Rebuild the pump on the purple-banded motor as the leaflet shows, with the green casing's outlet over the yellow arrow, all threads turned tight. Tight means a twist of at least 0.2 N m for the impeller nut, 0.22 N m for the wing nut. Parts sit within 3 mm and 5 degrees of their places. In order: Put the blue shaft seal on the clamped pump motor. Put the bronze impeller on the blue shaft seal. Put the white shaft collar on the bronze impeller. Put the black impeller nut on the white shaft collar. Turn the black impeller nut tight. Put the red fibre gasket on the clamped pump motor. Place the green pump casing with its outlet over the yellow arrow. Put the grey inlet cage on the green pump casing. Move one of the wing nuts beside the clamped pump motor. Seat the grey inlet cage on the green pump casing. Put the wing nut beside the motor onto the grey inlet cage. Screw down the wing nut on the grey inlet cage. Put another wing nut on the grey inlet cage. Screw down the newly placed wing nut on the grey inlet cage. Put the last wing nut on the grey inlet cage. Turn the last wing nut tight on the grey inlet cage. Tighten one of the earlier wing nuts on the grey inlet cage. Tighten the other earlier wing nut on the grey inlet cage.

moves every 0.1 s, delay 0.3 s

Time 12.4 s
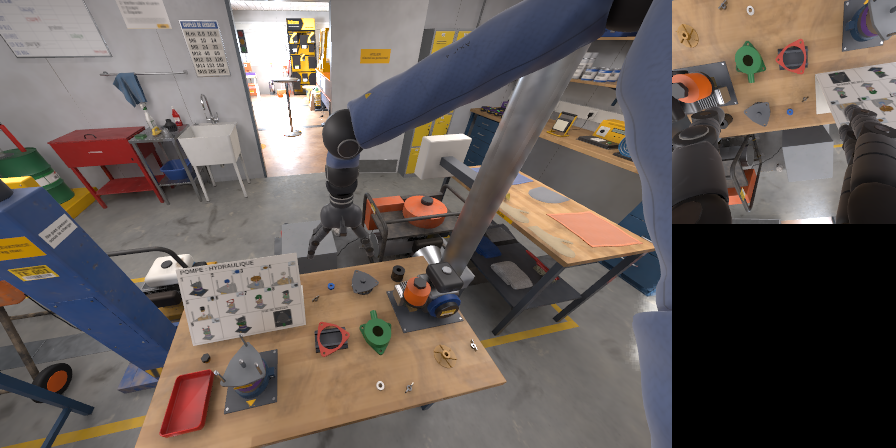C538 R500623368499600501400499500152t500408677i515590678m485590678e592482344

B497503499
B491510496
B484518493
B477526490
B471534487
B466540484
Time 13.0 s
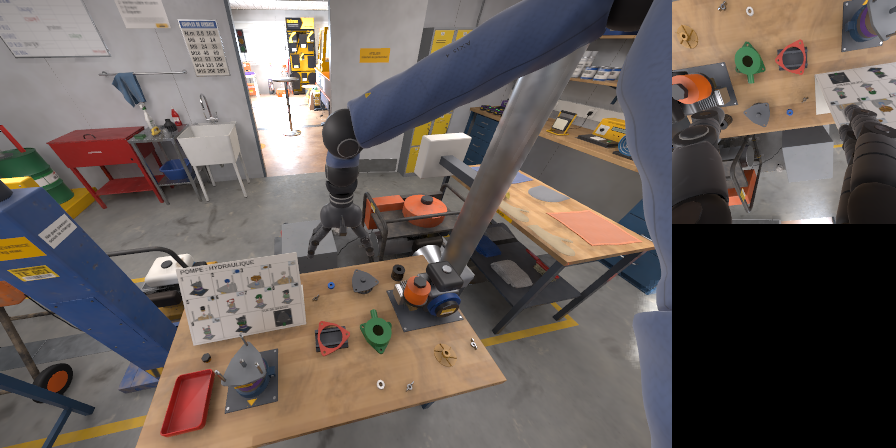C538 R500623367499600500400499500152t500408677i515590678m485590678e591482343

B462544482
B459548481
B458550481
B457551480
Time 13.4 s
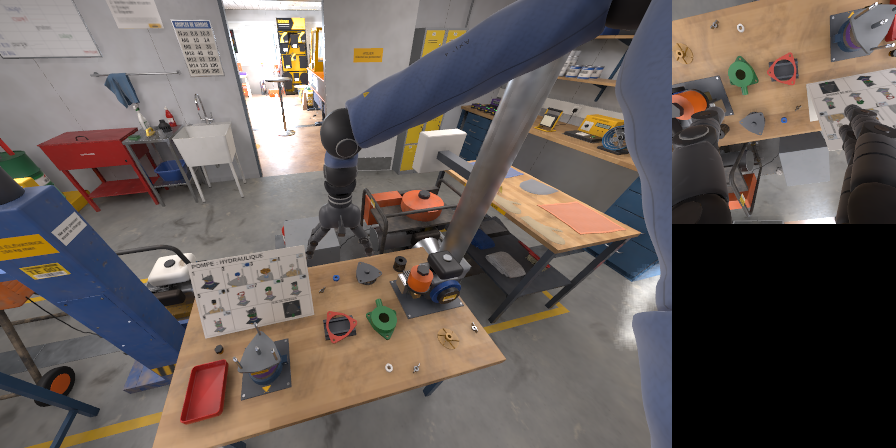C538 R499623367499600501400499500152t500408677i515590678m485590678e591481344

B458550481
B460547482
B463543483
R500499500 B468537485
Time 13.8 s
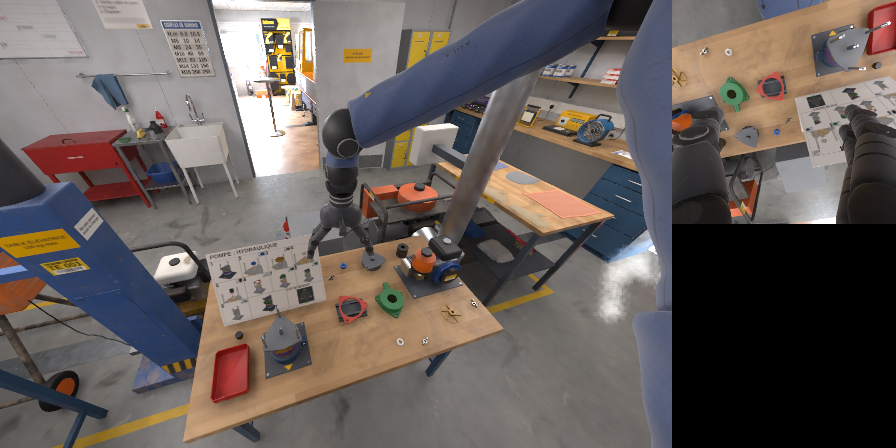C538 R500623368499600501400499500152t500408677i515590678m485590678e592482344

B473531488
B479524491
B486516494
B494507497
